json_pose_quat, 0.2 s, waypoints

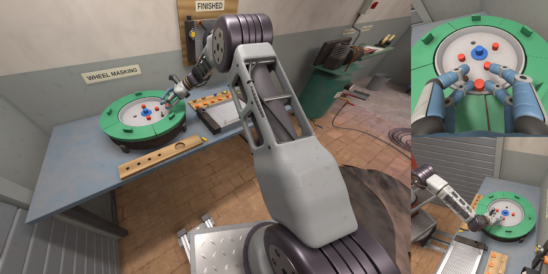R 979 325 143, -2 81 -59, 100 2 0, 34, tips 18 -25 146, 18 25 147, -18 16 147, -18 -18 148. Base. Camera 303 181 551, 69 -8 -72, -11 -99 0
{"arm": {"position": [0.979, 0.325, 0.143], "rotation": [0.326, -0.625, -0.634, -0.318], "gripper": 0.034, "thumb": [0.018, -0.025, 0.146], "index": [0.018, 0.025, 0.147], "middle": [-0.018, 0.016, 0.147], "ring": [-0.018, -0.018, 0.148]}, "base": [0.000, 0.000, 0.000]}

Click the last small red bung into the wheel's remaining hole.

{"arm": {"position": [0.979, 0.319, 0.144], "index": [0.018, 0.024, 0.147], "middle": [-0.018, 0.013, 0.146], "ring": [-0.018, -0.015, 0.147]}}
